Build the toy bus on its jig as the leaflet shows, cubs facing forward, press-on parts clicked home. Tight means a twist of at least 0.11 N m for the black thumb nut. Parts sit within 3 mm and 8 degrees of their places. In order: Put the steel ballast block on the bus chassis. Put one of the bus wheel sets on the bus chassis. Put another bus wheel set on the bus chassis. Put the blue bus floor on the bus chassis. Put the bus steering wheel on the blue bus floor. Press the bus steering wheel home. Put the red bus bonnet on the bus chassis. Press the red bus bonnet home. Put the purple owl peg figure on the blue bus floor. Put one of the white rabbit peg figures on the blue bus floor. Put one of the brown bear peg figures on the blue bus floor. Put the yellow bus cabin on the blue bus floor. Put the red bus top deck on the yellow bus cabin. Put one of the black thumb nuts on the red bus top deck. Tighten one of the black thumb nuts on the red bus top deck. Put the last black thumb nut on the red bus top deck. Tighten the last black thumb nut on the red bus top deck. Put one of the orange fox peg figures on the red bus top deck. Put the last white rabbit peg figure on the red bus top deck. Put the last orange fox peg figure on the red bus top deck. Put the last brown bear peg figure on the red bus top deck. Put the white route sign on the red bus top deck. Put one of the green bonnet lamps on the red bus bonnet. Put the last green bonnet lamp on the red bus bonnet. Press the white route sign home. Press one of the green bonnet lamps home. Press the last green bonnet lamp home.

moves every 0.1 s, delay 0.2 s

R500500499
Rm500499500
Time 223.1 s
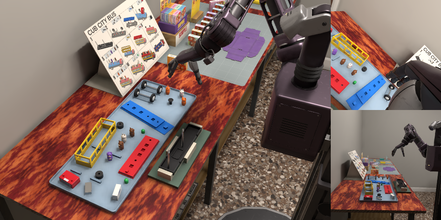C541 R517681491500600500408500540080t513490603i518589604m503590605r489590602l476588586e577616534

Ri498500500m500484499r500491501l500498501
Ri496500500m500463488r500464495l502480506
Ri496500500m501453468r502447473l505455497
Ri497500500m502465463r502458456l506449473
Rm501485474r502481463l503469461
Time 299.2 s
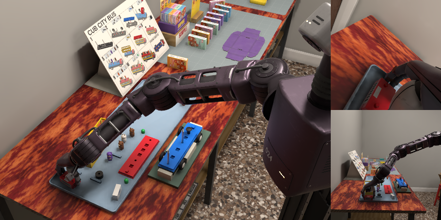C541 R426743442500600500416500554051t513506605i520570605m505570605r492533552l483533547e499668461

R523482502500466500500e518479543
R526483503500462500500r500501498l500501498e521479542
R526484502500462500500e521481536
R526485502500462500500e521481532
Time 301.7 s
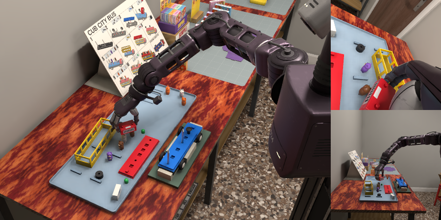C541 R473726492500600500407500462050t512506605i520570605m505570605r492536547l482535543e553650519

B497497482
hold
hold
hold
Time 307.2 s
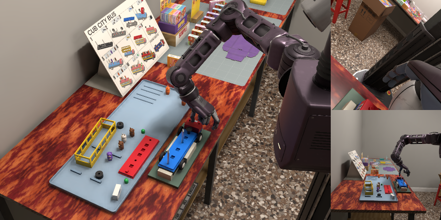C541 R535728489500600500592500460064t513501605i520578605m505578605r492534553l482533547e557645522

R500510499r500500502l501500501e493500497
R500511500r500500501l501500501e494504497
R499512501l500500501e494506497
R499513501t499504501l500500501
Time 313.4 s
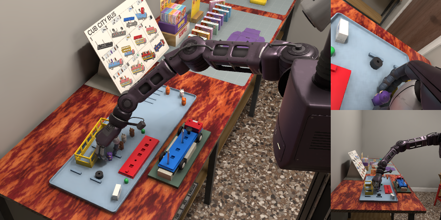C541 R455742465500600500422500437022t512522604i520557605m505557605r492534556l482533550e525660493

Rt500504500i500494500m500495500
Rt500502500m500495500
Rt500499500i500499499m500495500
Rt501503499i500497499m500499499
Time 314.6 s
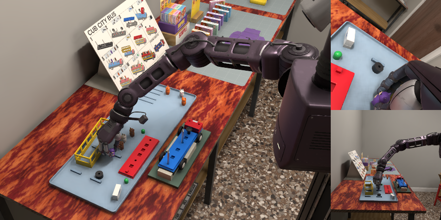C541 R459736465499600500437500423012t512526604i520550606m505551605r492534552l482533547e529658498

R533491499500458499500t501508498
R534492499500458499500i499495498r500501498
R534493499500458499500l500501499
R534493499500458499500t502508498r500501499e497495498
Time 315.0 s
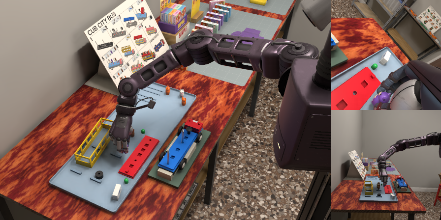C541 R472732465499600500487500401012t512526605i520550606m505551605r492534550l482534545e530659500

R534493499500458499500e497493498
R534493499500458499500e496491498
R533493499500458499500e493484496
R533493499500458499500e490478494
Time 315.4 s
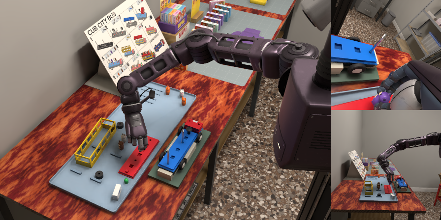C541 R485729465499600500542500409012t512526605i520550606m505551605r492535549l482535544e529656500

R533493498501458499500e491475494
R534493499501458500500e492477495
R534493499501459500500e493478495
R534494500500459499500e495479495
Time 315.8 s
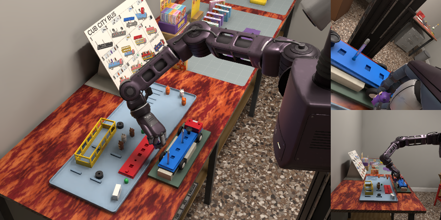C541 R497727465500600500584500446012t512526605i520550606m505551605r492535549l482535544e526647498

R530497500500464499500
R523499499500471499500
R514501499501483500500
R506500499
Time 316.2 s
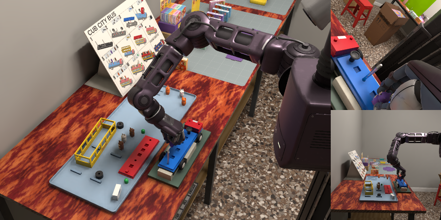C541 R509725465500600499600500495012t512526605i520550606m505551605r492535549l482535544e525642497

R502500499500499500500
hold
hold
R500502499500504500500
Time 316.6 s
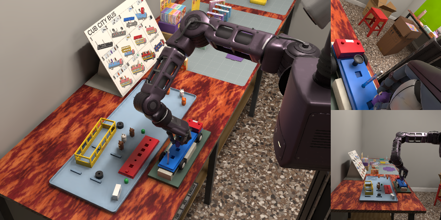C541 R512725465500600500600500506012t512526605i520550606m505551605r492535549l482535544e525641497

R501505499501507500500
R501507499501509499500
R501507499500509499500
R501506499500508500500
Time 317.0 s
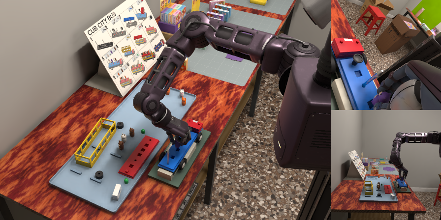C541 R512727465500600500600500500012t512526605i520550606m505551605r492535549l482535544e525643497

R502506499500505501500
R501507499500503501500
R501507499500501500500
hold
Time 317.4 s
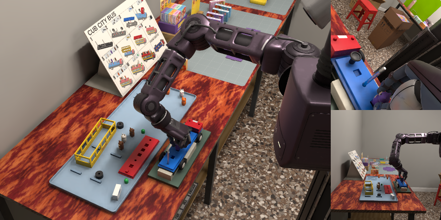C541 R512730465500600500600500490012t512526605i520550606m505551605r492535549l482535544e526645498

R501502499
hold
hold
hold
Rt501504499i500498499m500498499
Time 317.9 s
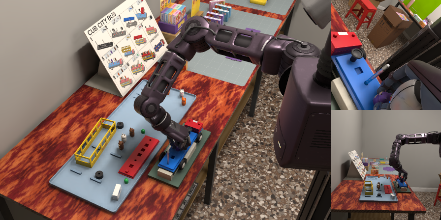C541 R512731465500600500599500490012t512526605i520550606m505550605r492535549l482535544e526646498

Rt500499500i500499500m500499500
Rt500498500i500502500m500502500
Rt500496500i500504500m500505500
R500500499t500494500i500509500m500508500r500500502l500500501
Rt500496500r500498503l500499503
Ri500504500r500498503
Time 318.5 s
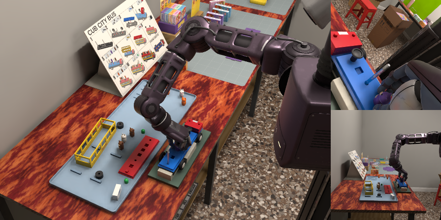C541 R512731465501600500599499490018t512523605i520553606m505554605r492535549l482535544e526646498

Rt501500500r500498503l501498503
R501495499r500500502l501499502e499494500
R501488499r500500502l501499502
R498477500500504500500
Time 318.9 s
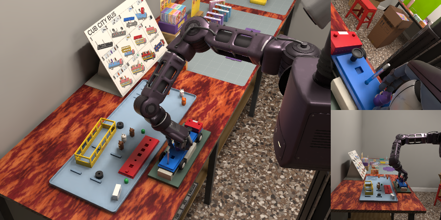C541 R512731465501600500599499490026t512519605i520559606m505559605r492533553l482533548e526646498

R494464501500511500500r500500501l500500501
R489463504500521500500r500500501l500500501e512481514
R483473507500532500500r500501501e513487514
R479486509500540500500
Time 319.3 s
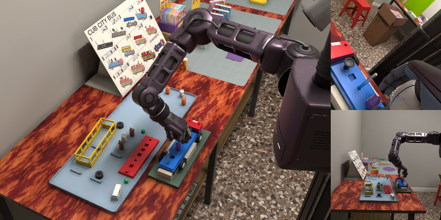C541 R510719466500600500597500476026t513520605i520559606m505559605r492533555l482533549e529639501

R477496510500542500500
R477501510500542500500
R477505509501542500500
R477506509501542500500
